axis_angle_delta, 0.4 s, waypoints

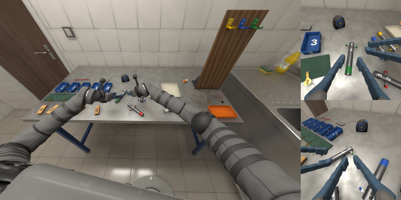R 646 280 58, 47 63 -62, 80 -60 -1, 18. L 592 365 57, 74 -16 -65, -21 -98 0, 40. Head 11 46. Camera 99 15 578, 68 13 -72, 19 -98 0

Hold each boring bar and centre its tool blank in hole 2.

right position: 0.0 -0.1 0.0
left position: 1.0 -0.1 -2.9
head: 0.1 -0.1
